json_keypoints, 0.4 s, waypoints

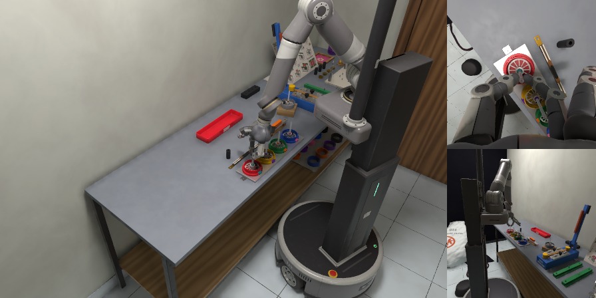R 225 425 911, 11 15 -98, 96 -28 7, 5, tips 0 -16 176, 30 120 161, 0 13 179, -30 124 157. Base. Camera -777 1211 1949, 66 -41 -62, -53 -85 0
{"arm": {"points": [211.7, 407.4, 1028.8, 212.9, 428.8, 910.1, 237.0, 421.9, 911.8], "thumb": [0.0, -15.9, 175.9], "index": [30.3, 119.9, 161.2], "middle": [0.0, 12.5, 178.6], "ring": [-30.3, 124.5, 157.2]}, "base": [0.0, 0.0, 0.000]}

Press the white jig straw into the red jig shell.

{"arm": {"points": [211.7, 407.5, 1029.5, 215.4, 428.2, 911.0, 234.6, 422.7, 912.3], "thumb": [0.0, -7.1, 172.2], "index": [30.3, 114.2, 165.6], "middle": [0.0, -1.6, 171.5], "ring": [-30.3, 115.6, 164.2]}}
